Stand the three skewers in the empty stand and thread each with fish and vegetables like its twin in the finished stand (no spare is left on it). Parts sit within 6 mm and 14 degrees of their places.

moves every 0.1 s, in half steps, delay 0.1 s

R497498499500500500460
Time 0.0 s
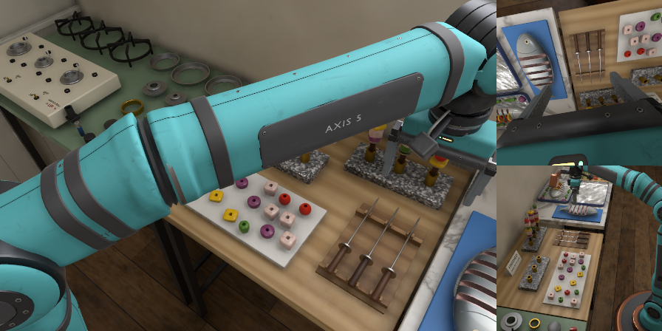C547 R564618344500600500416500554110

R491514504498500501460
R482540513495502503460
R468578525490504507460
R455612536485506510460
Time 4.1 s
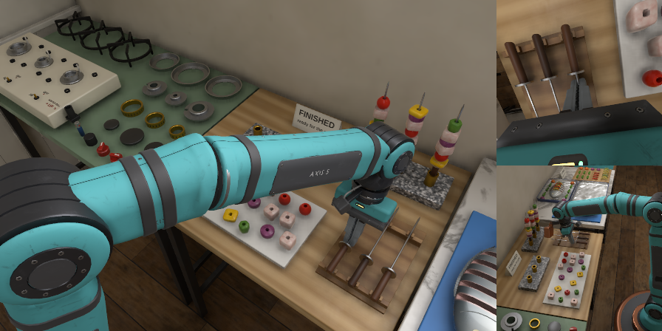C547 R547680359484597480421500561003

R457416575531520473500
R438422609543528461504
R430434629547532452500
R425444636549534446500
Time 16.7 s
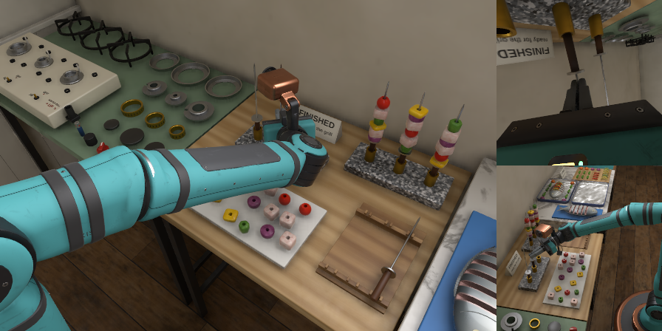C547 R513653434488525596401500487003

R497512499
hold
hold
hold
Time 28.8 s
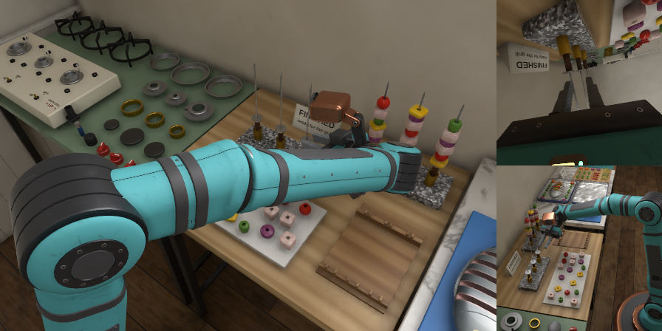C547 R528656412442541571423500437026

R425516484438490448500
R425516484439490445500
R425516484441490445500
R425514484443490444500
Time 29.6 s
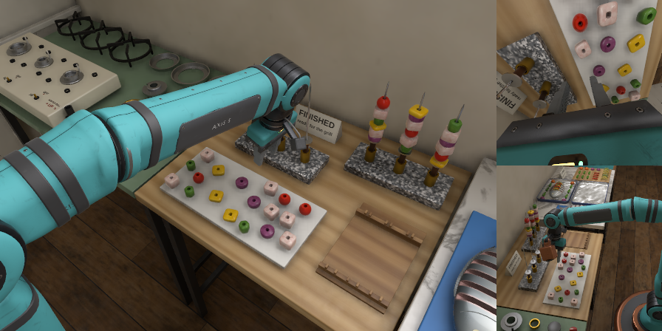C547 R501663406489599510431500427040

R434522484452490444500
R452532488464492460500
R471540492479496475500
R488532495
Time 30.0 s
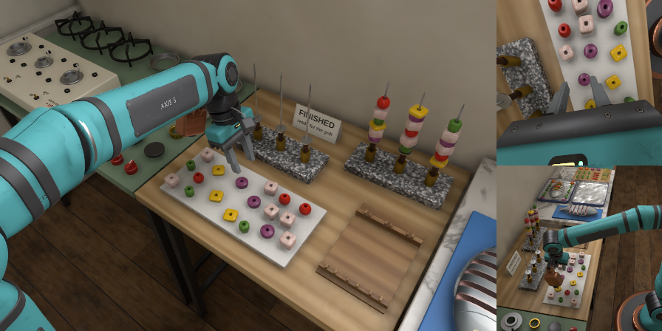C547 R490667403524595481436500423040

R495516498496500497500
hold
hold
hold
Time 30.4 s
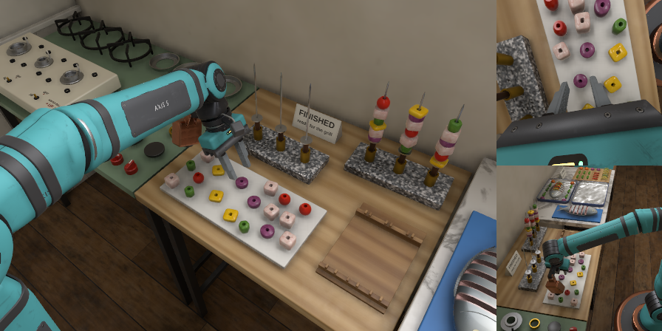C547 R488671403528593477436500423040

R501498497
hold
R501498497
R503498496
hold
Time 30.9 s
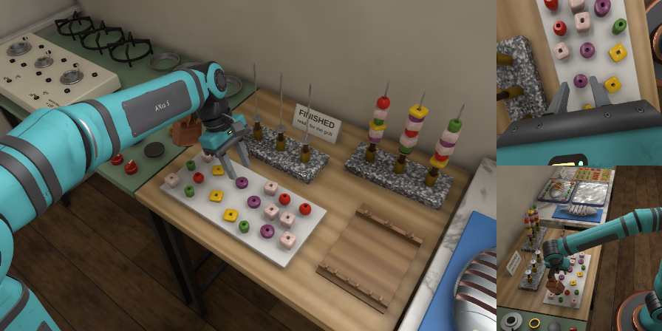C547 R488671403528593477436500423040

hold
hold
R499518498
R497538499502500499497
R499552498
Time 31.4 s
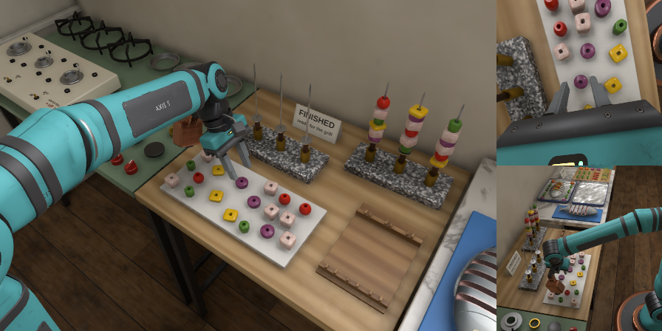C547 R489672403528593477436500423040

R499548498500500500497
R498532496
R499514498500500500497
hold
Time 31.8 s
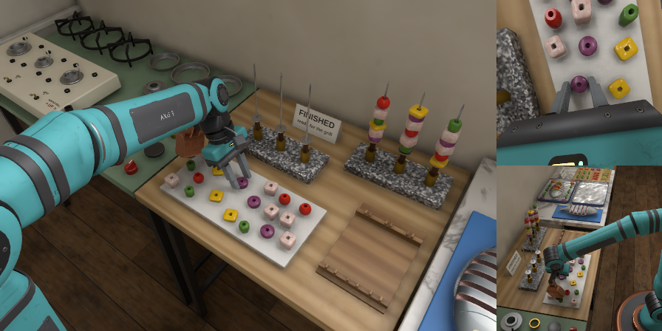C547 R488681403528593476436500423035

R499498498502500499497
hold
hold
hold
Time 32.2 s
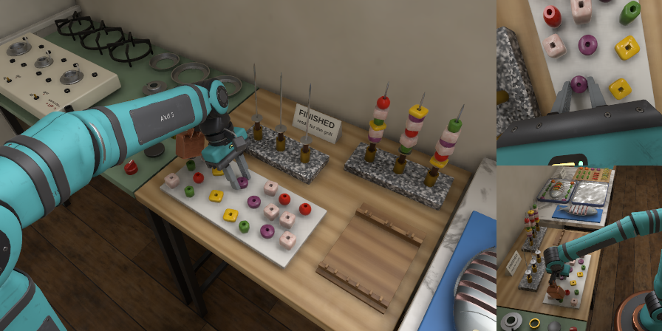C547 R488681403528593477436500423030

hold
hold
hold
R498498501
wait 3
R499472498
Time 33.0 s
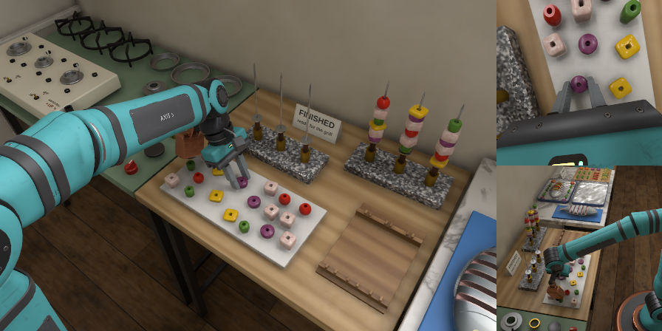C547 R488681403528593477436500423030

R500444500500496500500
R503406514500482500500
R504386530500464500500
R507374550500444500500
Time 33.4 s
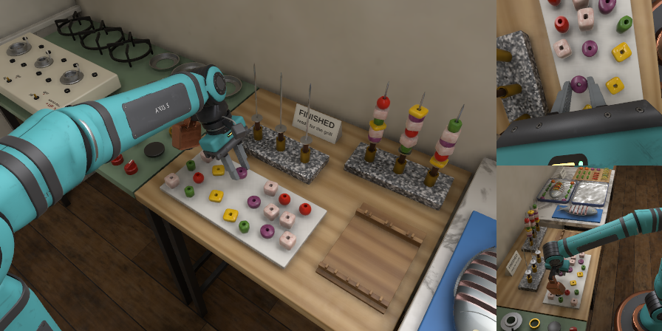C547 R488671404530593479441500419030

R510374560500430500500
R511374566500420500500
R510374569500418500500
R510374569500418500500
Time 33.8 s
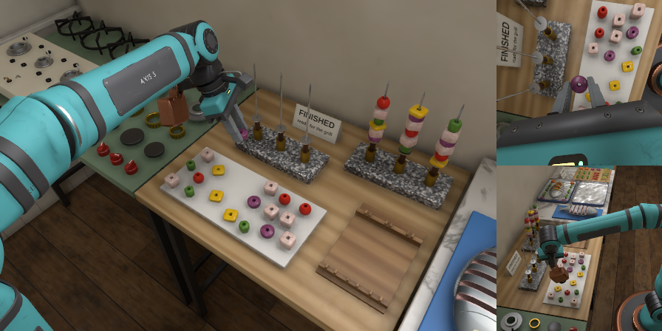C547 R490648415535593493481500402030

R510376569499420498500
R510376569499420498500
R511380571502422499500
R519400573502426499500
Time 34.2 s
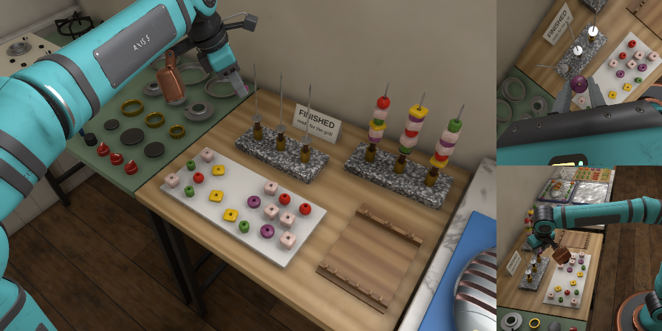C547 R492626428534593510531499405030

R530430574502434499500
R536476563500454500500
R534510546500476500500
R521520525
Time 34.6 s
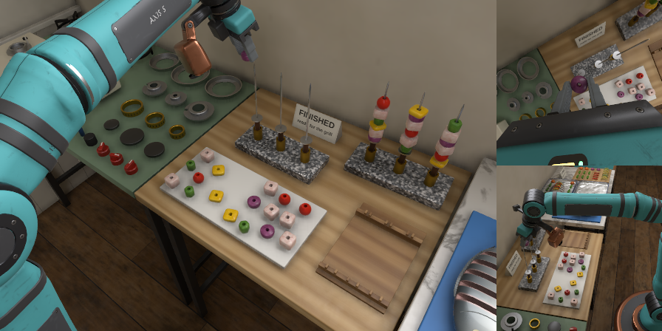C547 R497615441527594522564500423030

hold
R502500499502500499500
hold
hold
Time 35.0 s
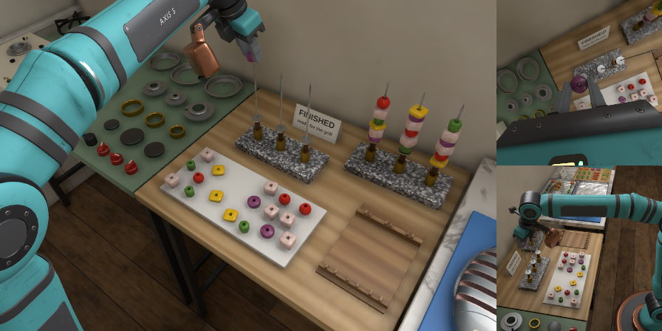C547 R499618443527593523565500424030

R503500496
R504502496
R503512496
R499524498
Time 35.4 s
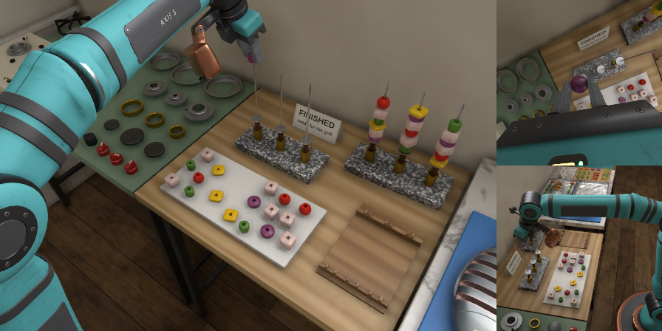C547 R499618443528593523565500424030

R499546498
R499570498
R501596497
R499618498
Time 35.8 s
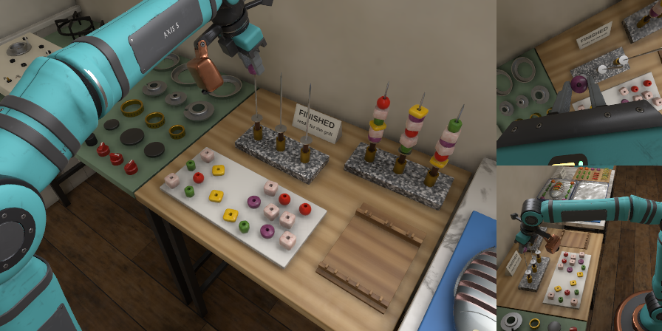C547 R499628443528593523565500424030

R499628498
R499628498
R500610496
R500584496
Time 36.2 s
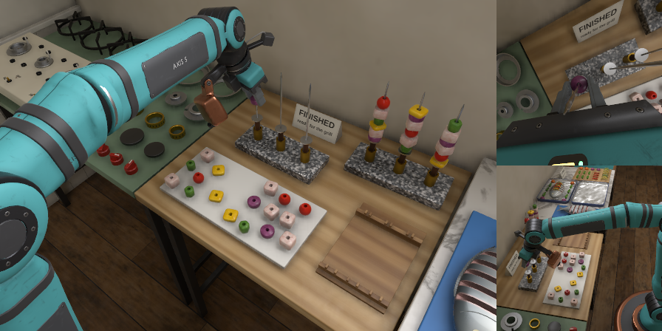C547 R499651443528593523565500424030

R498550496
R499524498500500500516
hold
hold
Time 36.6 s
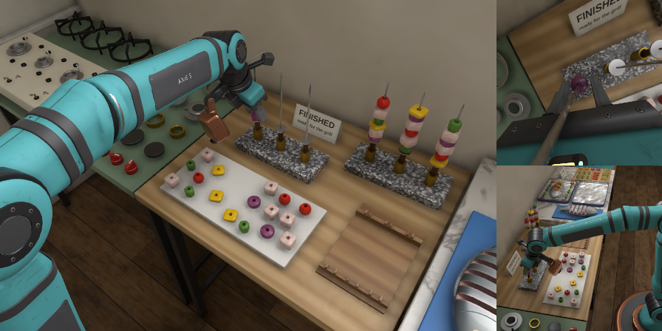C547 R499661443528593523565500424046

hold
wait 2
R484476486
R462456468
R421460441
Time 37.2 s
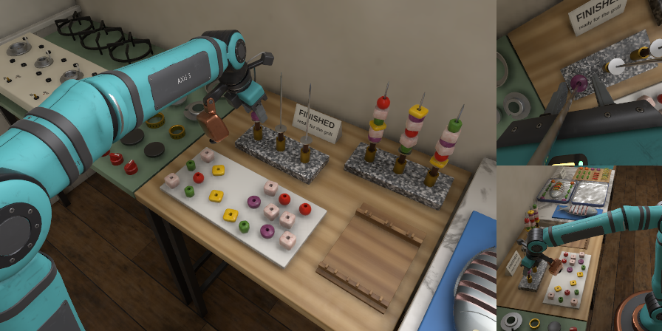C547 R498659442528593523565500424046

R390484423
R367516421
R358536426500500500486
R358550435
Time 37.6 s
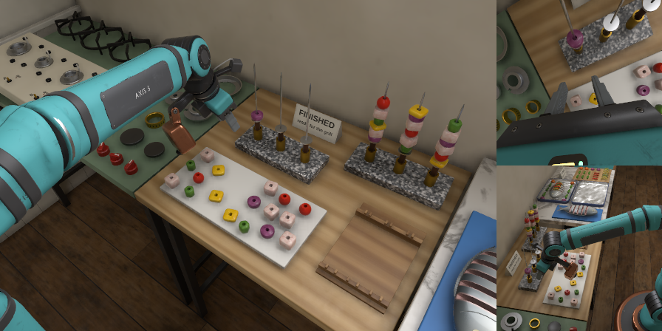C547 R479657429528593524565500424046

R365556440
R402560455
R442560473
R477544489
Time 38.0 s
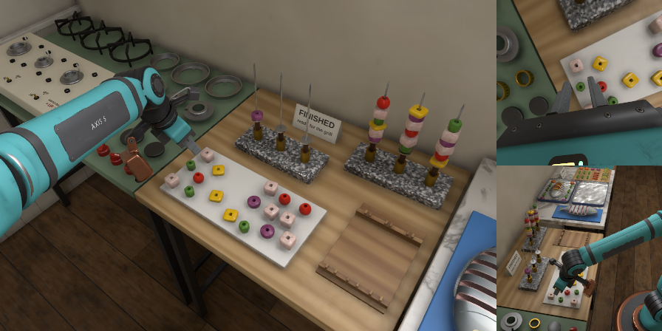C547 R457667419529593524565499424032

R491520496
hold
hold
hold
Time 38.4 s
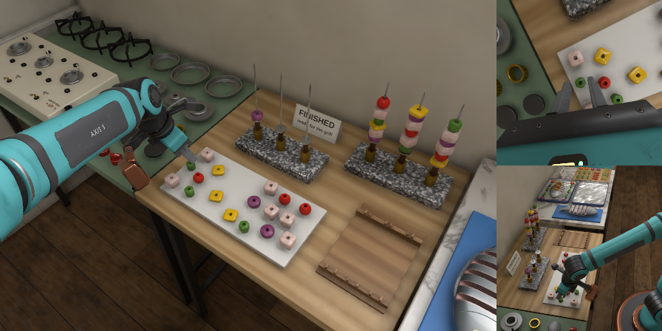C547 R455672418528593523565500424032

R500518500
R500538500500500500497
R499552498
R499548498500500500497
R499532498
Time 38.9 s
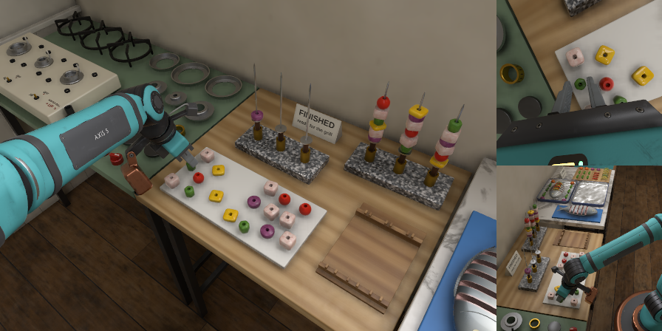C547 R455677419528593523565499424029

R499514498501500502497
hold
R501498497500500500497
R501498497
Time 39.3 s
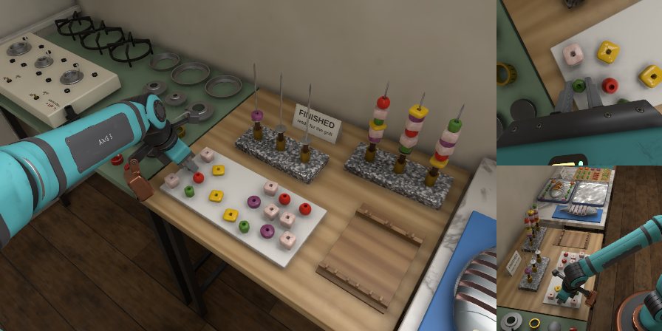C547 R455681419527593524565500424024

hold
hold
R501470497
R505440497
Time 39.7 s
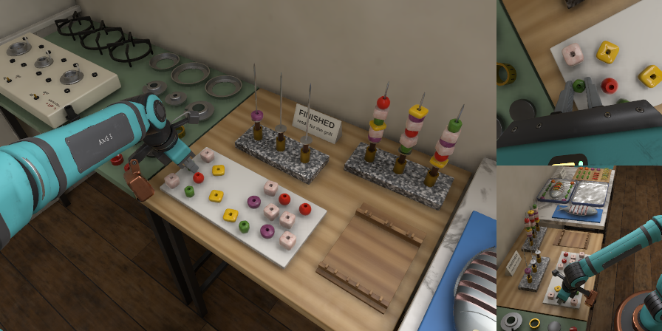C547 R455681419528593523565500424023

R524402499
R549382500
R574372501
R589370500500500500500
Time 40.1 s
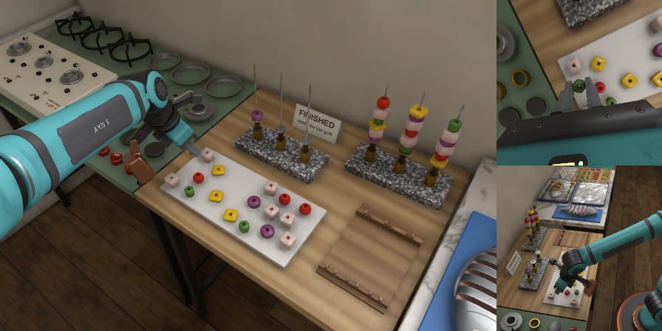C547 R461664419528593523565500424023

R597372501
R599374502
R601374501
R602376503
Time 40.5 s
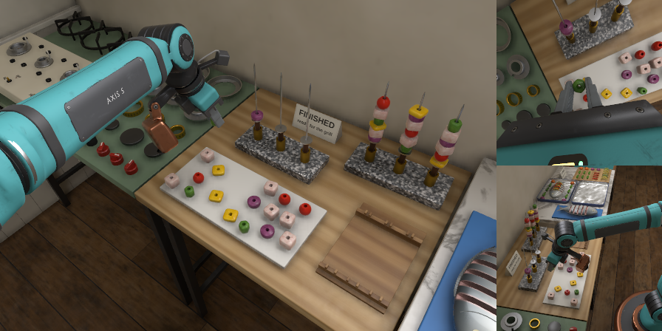C547 R478642419527593523565500424023

R603378505
R606386512
R612414531
R615450552
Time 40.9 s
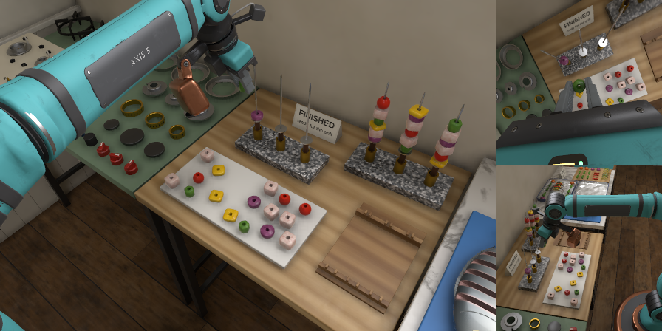C547 R496620421527593523565500424023

R598486558
R572504551
R538506528
R515502513
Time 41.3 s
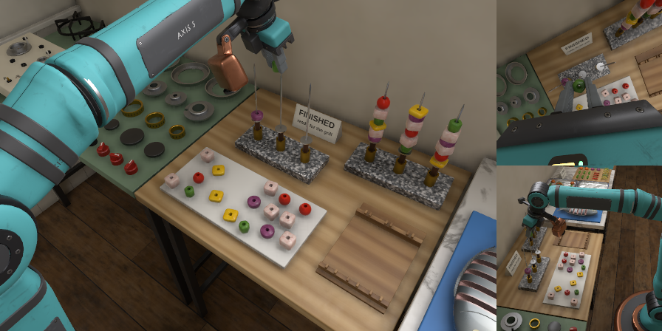C547 R513617431527593523565500424023

hold
hold
hold
R499512498
R499526498
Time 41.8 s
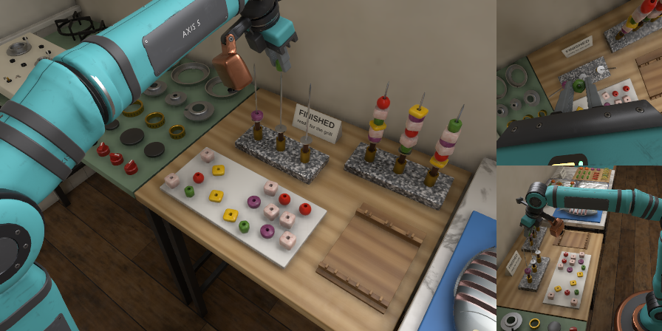C547 R514618431528593523565500424023

R499552498
R499572498
R499598498
R499616498
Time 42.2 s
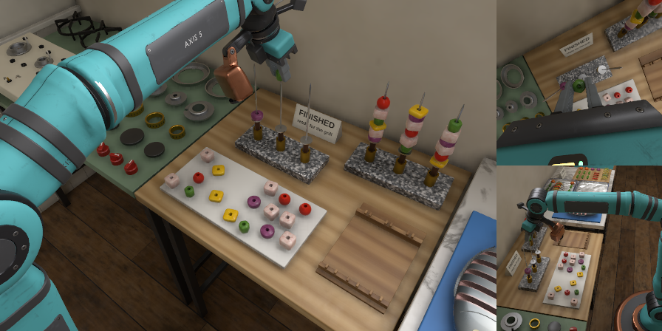C547 R514626432528593523565500424023

R499628498
R499628498
R498610496
R498586496
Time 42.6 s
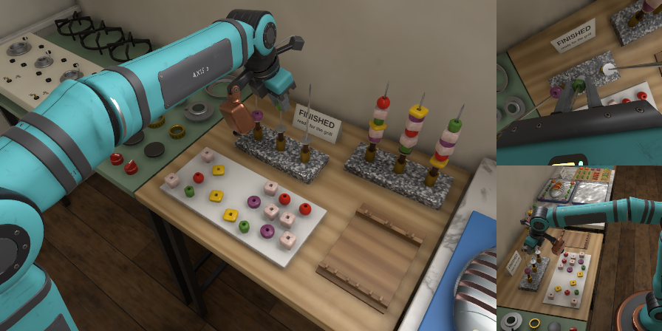C547 R514648432528593523565500424023

R498550496
R499524498500500500515
hold
R499500498
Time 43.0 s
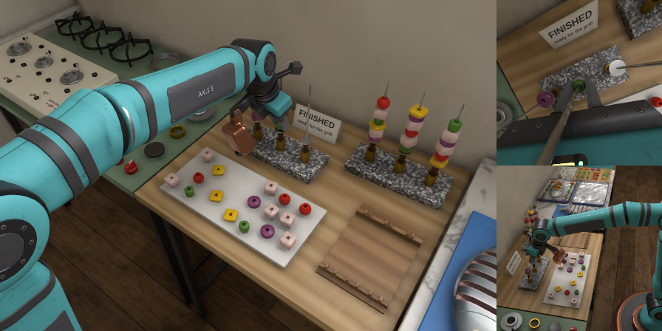C547 R514660431528593523565500424024

hold
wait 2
R484476486
R462456470500502500500
R424460446500512500500
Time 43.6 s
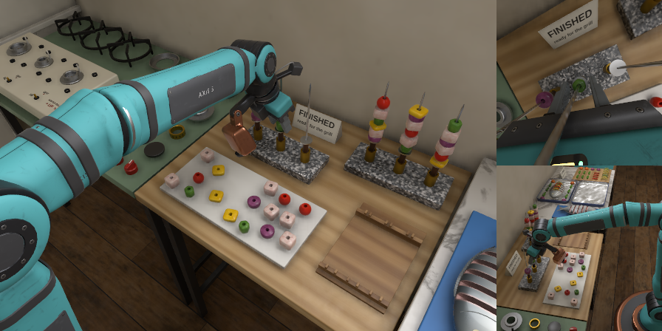C547 R514660431528593523565500424038

R390486432500526500500
R370518437500550500500
R367536453500568500503
R373548465501578502500
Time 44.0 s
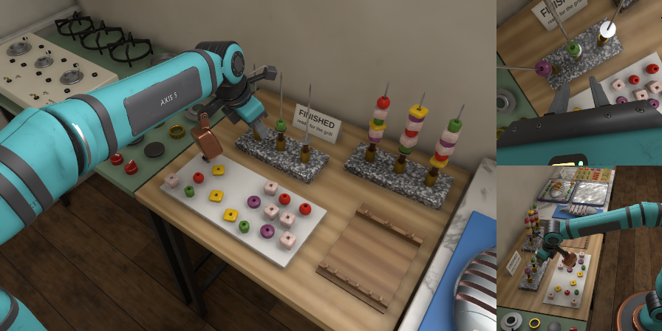C547 R497656421531593519553500415038

R381554472501576502500
R411558478499558503500
R444560486498536501500
R477544494
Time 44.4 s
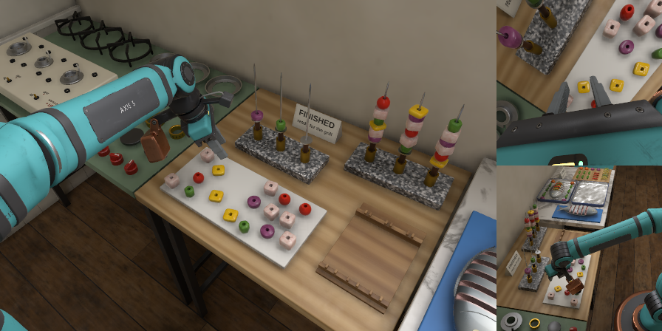C547 R476666415537593504510500401041

hold
R499504498501500502500
hold
R499498498
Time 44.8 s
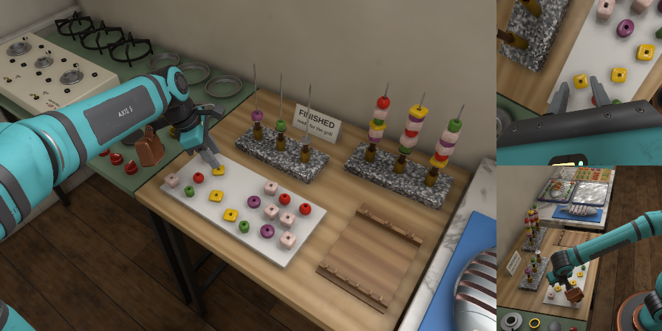C547 R473672415536593501504500400041

R499500498
R499516498
R501536497500500500497
R501550497
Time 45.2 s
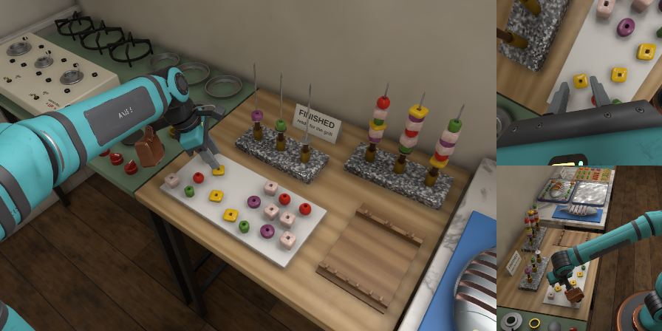C547 R473672414536593501504500400041

R499548498500500500497
R499532498
R499514498500500500497
hold
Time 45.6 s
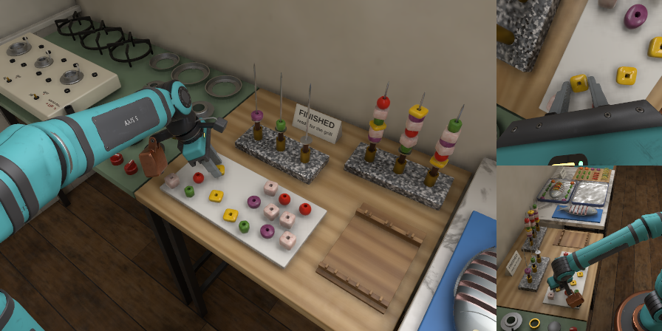C547 R473681414536593501504500400035

R499500498501500502497
hold
hold
hold
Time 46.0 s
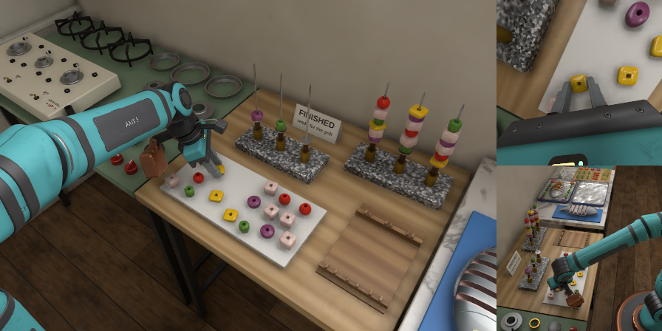C547 R473681414536593501504500400031

R501472497
R505442497500498500500
R522404496500490500500
R545382491500480500500
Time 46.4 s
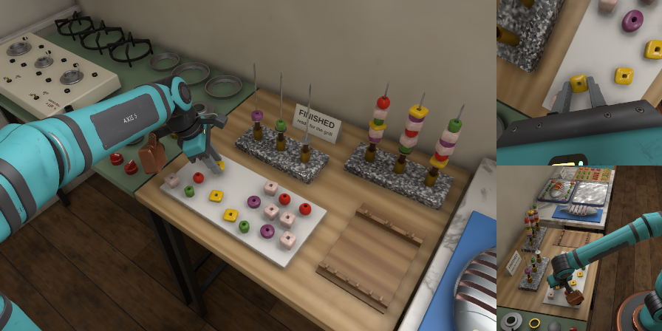C547 R473676414535593502504500400031

R570370488500470500500
R582370486502462499500
R590372484501458497500
R593374485501458497500
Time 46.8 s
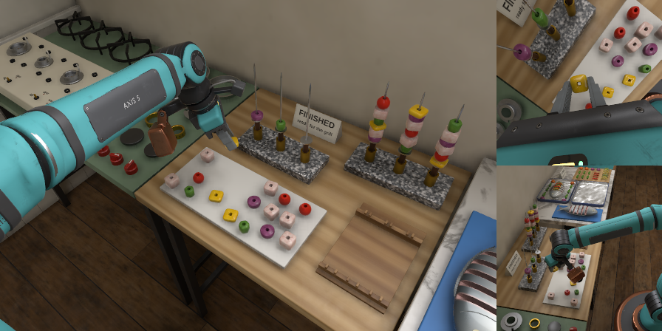C547 R486653413534594509524500403031

R593374485499458498500
R594374487499458498500
R595378488499460498500
R601386496501462497500
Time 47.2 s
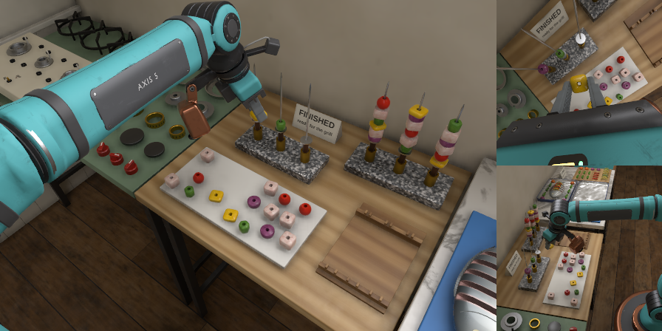C547 R502631410531594517549500413031

R608416520501468497500
R611448543499478498500
R596486553500488500500
R569504548
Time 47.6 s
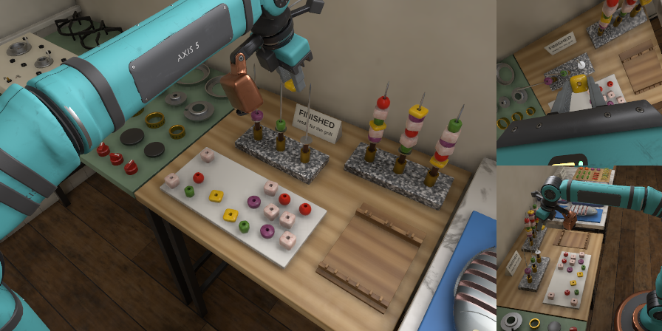C547 R522617415527594523564500423031

R537506529
hold
hold
R497498499
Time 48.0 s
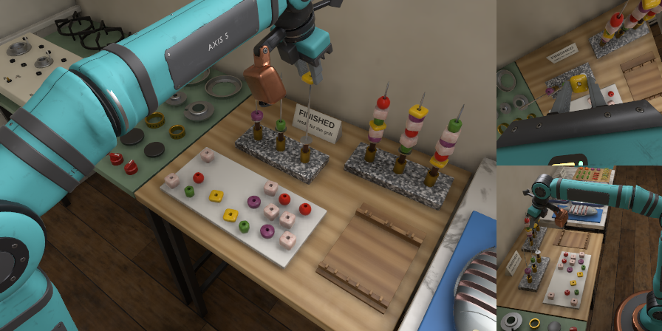C547 R529618420527594523565500424031

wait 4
R497498499
hold
hold
R496510497
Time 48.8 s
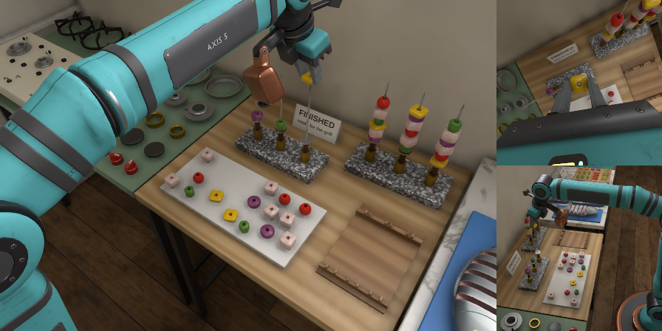C547 R529618420527593523565500424031

R496526497
R498552496
R499574498
R499598498
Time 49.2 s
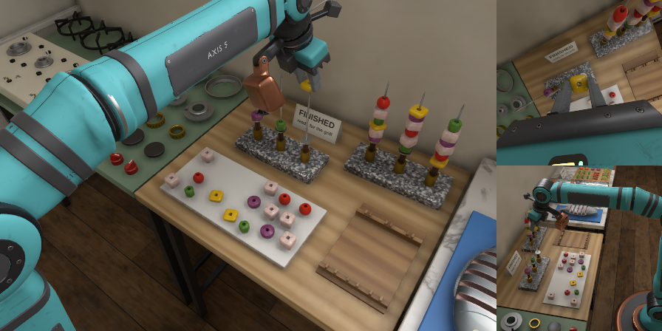C547 R528624420527593523565500424031

R497616499
R497626499
R499626498
R499608498
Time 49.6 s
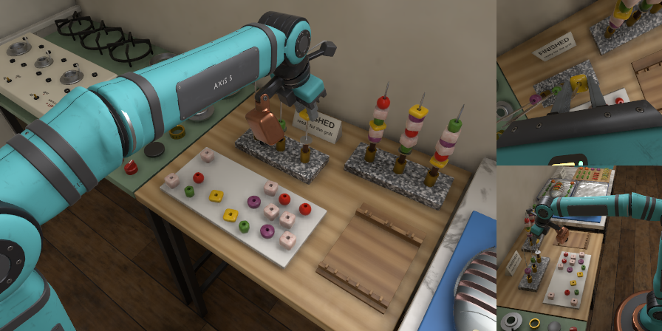C547 R528645420527593523565500424031

R498584496
R498550496
R499524498499500498516
hold
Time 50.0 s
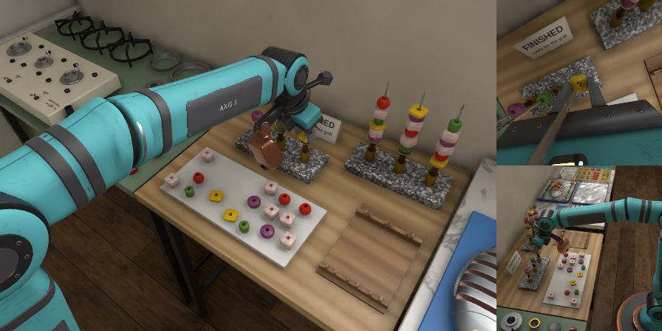C547 R528660420527593524565500424031

R497500499
R497498499
hold
hold
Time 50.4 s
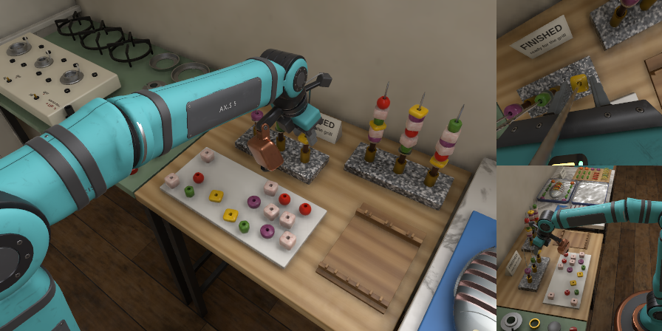C547 R528661420528593523565500424046

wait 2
R487476488
R470458477
R435456459500498500500
R403474453500496500500
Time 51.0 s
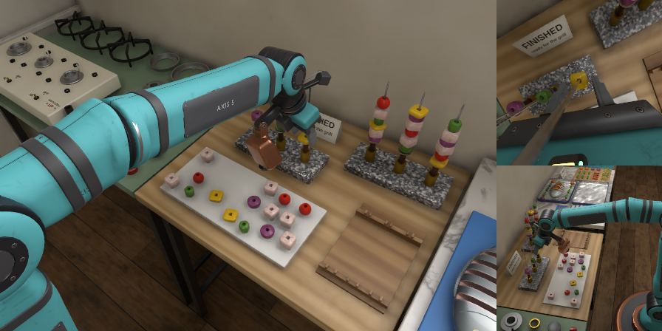C547 R527658418528593523565500424047

R377500474500492500500
R367516506500490500492
R363526535501486502500
R363528544501484502500
